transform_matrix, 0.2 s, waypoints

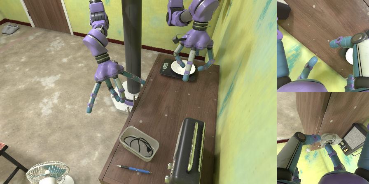R 815 -113 119, 50 30 -82, 69 43 58, 24, tips 0 -22 179, 146 0 157, 0 22 179, -146 0 158. L 720 234 198, 21 -3 -98, -49 -87 -7, 56, tips 0 38 168, 145 0 159, 0 -38 168, -146 0 157. Camera 1344 -76 720, -68 6 -73, 9 100 0
right matrix: -0.526 0.691 0.496 0.815 0.851 0.433 0.298 -0.113 -0.009 0.579 -0.815 0.119; gripper: 0.024; thumb: 0.000 -0.022 0.179; index: 0.146 0.000 0.157; middle: 0.000 0.022 0.179; ring: -0.146 0.000 0.158
left matrix: 0.845 -0.493 0.207 0.720 -0.498 -0.867 -0.033 0.234 0.196 -0.075 -0.978 0.198; gripper: 0.056; thumb: 0.000 0.038 0.168; index: 0.145 0.000 0.159; middle: 0.000 -0.038 0.168; ring: -0.146 0.000 0.157

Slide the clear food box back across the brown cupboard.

right matrix: -0.570 0.699 0.432 0.783 0.822 0.486 0.298 -0.140 -0.001 0.525 -0.851 0.149; gripper: 0.025; index: 0.145 0.000 0.158; middle: 0.000 0.023 0.179; ring: -0.145 0.000 0.158
left matrix: 0.840 -0.504 0.202 0.720 -0.508 -0.861 -0.033 0.233 0.190 -0.075 -0.979 0.198; index: 0.147 0.000 0.157; ring: -0.145 0.000 0.158
